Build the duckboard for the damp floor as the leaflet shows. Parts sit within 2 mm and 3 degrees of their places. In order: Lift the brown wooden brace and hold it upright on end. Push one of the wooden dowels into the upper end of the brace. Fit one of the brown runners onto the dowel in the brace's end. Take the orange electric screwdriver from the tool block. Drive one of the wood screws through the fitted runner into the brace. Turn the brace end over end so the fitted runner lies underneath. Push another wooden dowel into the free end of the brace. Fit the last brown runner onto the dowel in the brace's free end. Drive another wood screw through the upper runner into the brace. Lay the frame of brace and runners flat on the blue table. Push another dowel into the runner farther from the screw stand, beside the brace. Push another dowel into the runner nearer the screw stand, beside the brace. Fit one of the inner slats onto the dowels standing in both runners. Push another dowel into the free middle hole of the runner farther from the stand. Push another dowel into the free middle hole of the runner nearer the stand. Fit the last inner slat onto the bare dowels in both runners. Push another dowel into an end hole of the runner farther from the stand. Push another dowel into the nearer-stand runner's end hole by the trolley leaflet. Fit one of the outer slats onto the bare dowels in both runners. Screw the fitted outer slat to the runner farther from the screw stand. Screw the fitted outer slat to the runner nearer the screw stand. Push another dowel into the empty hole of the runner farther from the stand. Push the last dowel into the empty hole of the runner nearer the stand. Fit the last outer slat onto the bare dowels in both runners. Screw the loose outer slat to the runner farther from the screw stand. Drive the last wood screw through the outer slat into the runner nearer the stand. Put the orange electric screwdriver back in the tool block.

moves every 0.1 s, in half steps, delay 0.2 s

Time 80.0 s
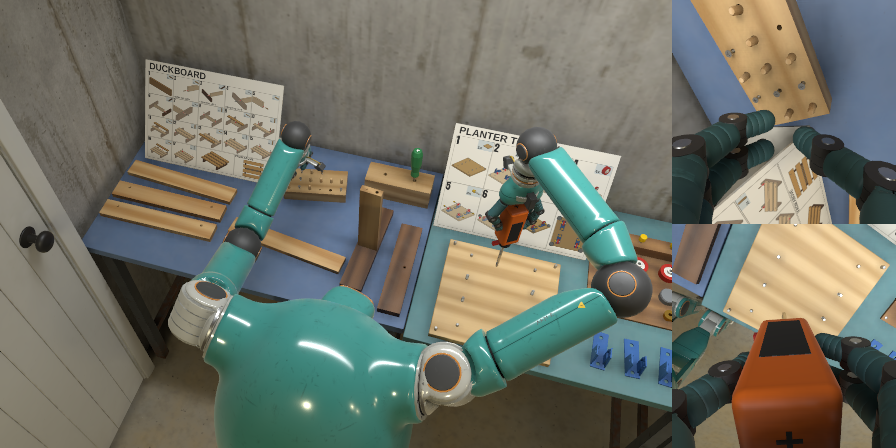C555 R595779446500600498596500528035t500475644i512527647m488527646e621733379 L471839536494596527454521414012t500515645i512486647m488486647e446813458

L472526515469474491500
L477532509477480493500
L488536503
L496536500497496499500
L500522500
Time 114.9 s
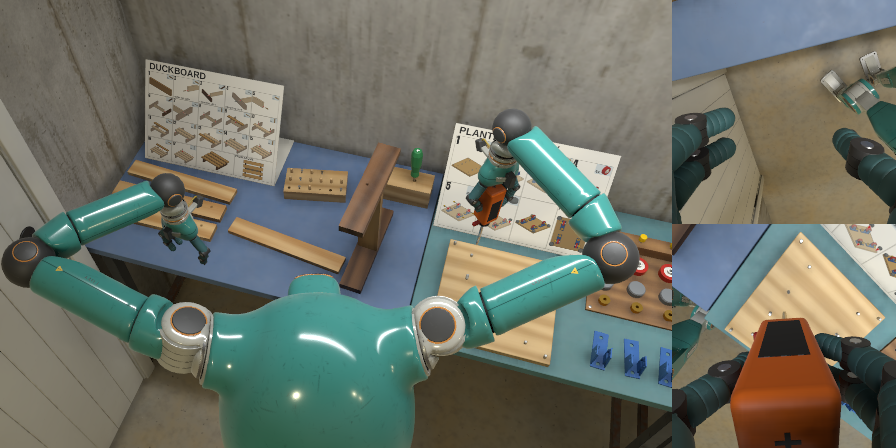C555 R579781468500600501586500550035t500475644i512527646m488527646e617739412 L407821452500600500587500450068t500543645i512458647m488458646e353753397

B514510540
B508505522
hold
hold
hold
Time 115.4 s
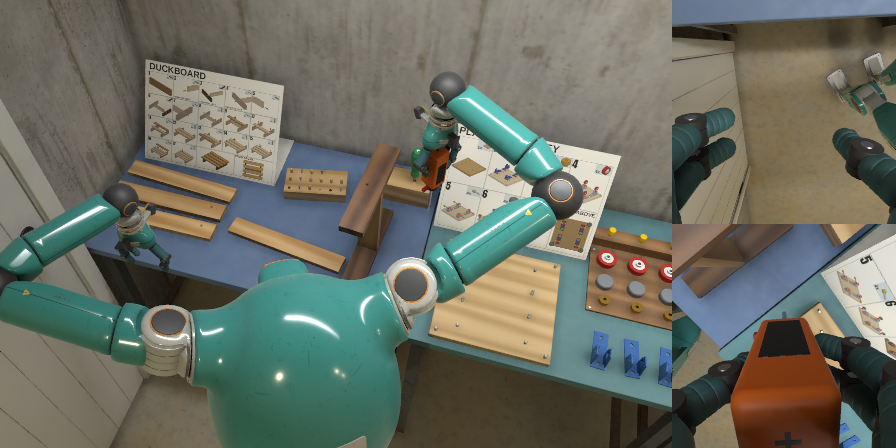C555 R557780488500600501578499563035t500475644i512527646m488527646e606739434 L389821447500600500593500464068t500543645i512458647m488458646e346752386

hold
hold
hold
hold
R501494504 Lt500499500m500501500
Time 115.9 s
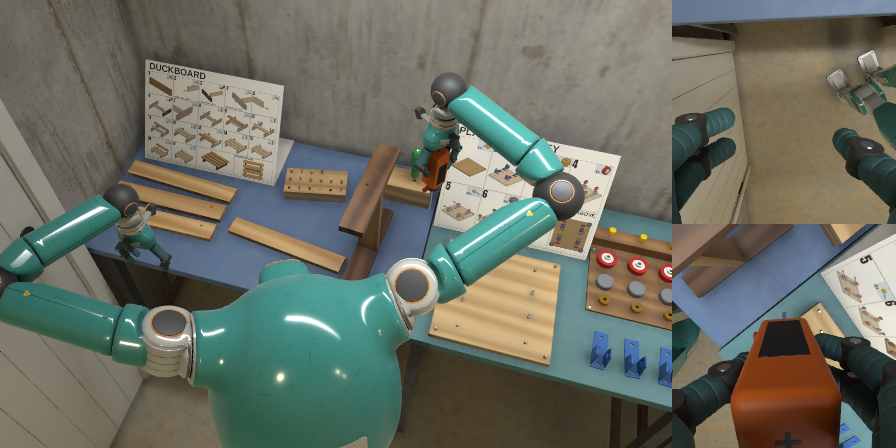C555 R558780487500600501578500562035t500475644i512527646m488527646e607739433 L390821446500600500593500463068t500543645i512458647m488458646e347753386

R495488530502500500500 Lt500491500i500509499m500509500
R489488563502498500500 Lt500488500i500512499m500512500
R482494597502496500500 Lt500488500i500512500m500512500
R480498616 Lt500488500i500512500m500512500
R476498622500496500500 Lt500488500i500512500m500512500
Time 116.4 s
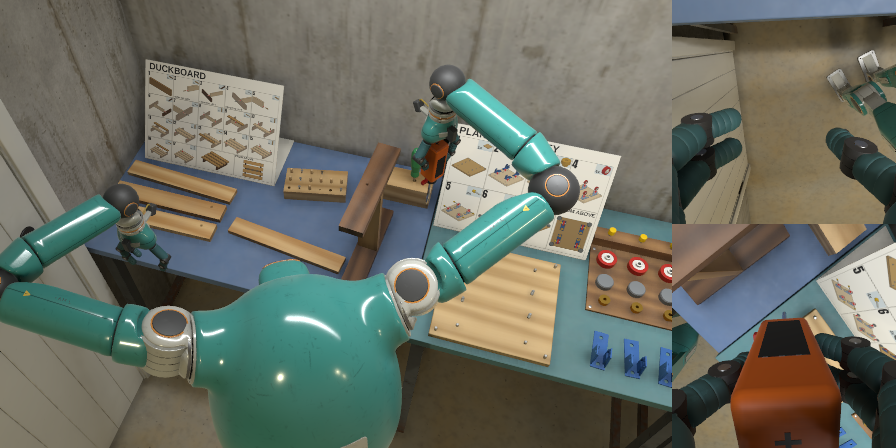C555 R556779496499600502578499563035t500475644i512527646m488527646e601738441 L390821446500600500593500464050t500534646i512467646m488467646e347753386

R467496617e416492580 Lt500488500i500512500m500512500
R442496603502496499500e405490577 Lt500498500i500501500m500501500
R417496587502496499500e396494571 Lt500490497i500508498m500508498
R397496574502496500500e387500567 Lt500496500i500504500m500504500
R392498564502496500500e381504557
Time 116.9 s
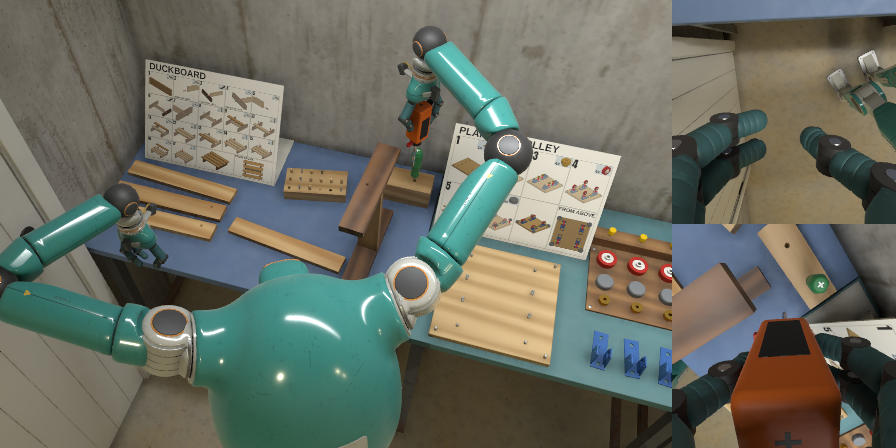C555 R546779526499600501576500565035t500475644i512527646m488527646e577736463 L390821446500600500593500463024t500520646i512480647m488479647e347753386

R388502555e375510547 Lt500498500i500501500m500501500
R384510545500496500500e370516536 Lt500483492i500513495m500513495
R383526523 Lt500500501i500501500m500502500
R386542501502496499500 Lt500495498i500505499m500505499
R392550488 Lt500509504i500495503m500495503
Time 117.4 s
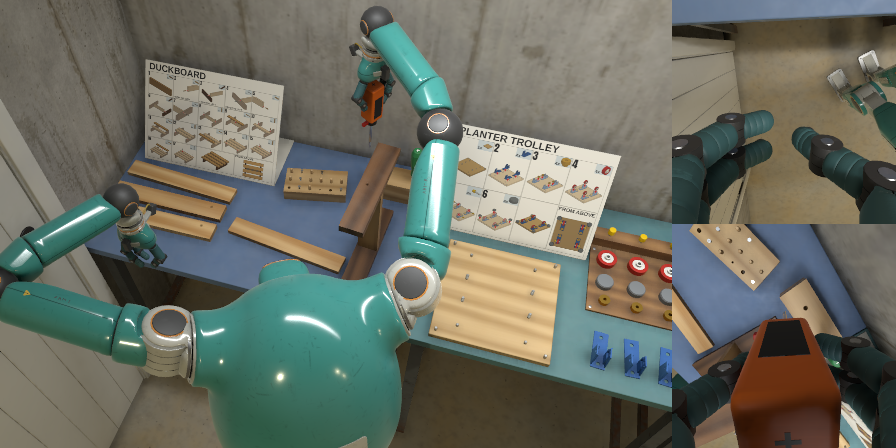C555 R513782541499600501573500568035t500475644i512527646m488527646e545740475 L390821446500600500593500463000t500507642i512490644m488490644e347753386

R393554482502496500500 Lt500506502
R392558480
R394556480500498502500e432526502
R400554481500496502500e429526497
R416550483
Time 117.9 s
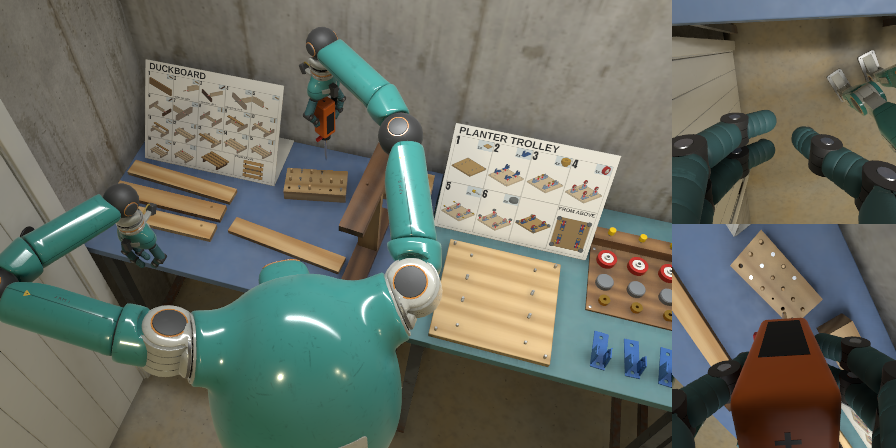C555 R484797537499600502571499570035t500475644i512527646m488527646e529747477 L390821446500600500593500464012t500515645i512486647m488486647e347753386

R449548489
R480538497
R500522500
hold
hold
